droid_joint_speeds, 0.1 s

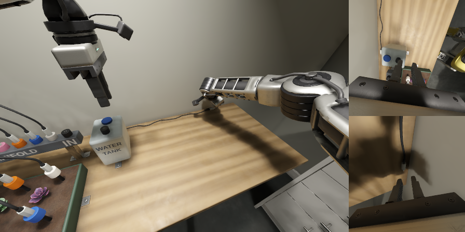R joints 92 14 -118 52 -118 63 -65, 691 -224 63, 54 -40 -74, 79 55 28, 24. L joints 122 45 -94 107 -63 100 -11, 382 172 282, 1 -2 -100, -96 -26 0, 24. Torso joints 418. Base. Head 0 40. Camera 125 0 440, 77 0 -64, 0 -100 0

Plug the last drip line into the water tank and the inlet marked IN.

[-0.20, -0.10, -0.02, -0.25, -0.08, -0.23, -0.03, 0.79, 0.00, 0.00, 0.00, 0.00, 0.00, 0.00, 0.00, 0.78, 0.000, 0.000, 0.000, 0.00, 0.00, 0.00]
